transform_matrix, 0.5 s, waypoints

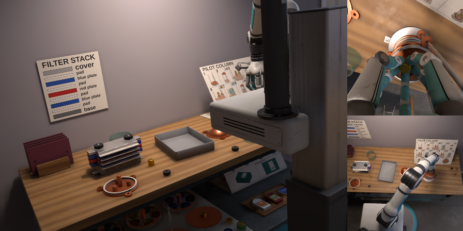R 536 -347 141, 0 0 -100, -49 -87 0, 16, tips 0 -16 145, 15 -5 145, 10 13 145, -10 13 145, -15 -5 145. Base. Camera -559 731 515, 84 -47 -28, -51 -85 -12
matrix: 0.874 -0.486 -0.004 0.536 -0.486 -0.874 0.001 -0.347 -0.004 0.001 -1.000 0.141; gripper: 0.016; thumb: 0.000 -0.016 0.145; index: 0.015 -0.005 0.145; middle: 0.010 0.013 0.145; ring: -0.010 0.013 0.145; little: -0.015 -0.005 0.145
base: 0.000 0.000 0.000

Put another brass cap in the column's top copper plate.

matrix: 0.874 -0.486 -0.002 0.536 -0.486 -0.874 -0.001 -0.347 -0.001 0.002 -1.000 0.120; gripper: 0.002; thumb: 0.000 -0.013 0.143; index: 0.010 -0.004 0.143; middle: 0.006 0.009 0.143; ring: -0.007 0.008 0.142; little: -0.010 -0.004 0.143
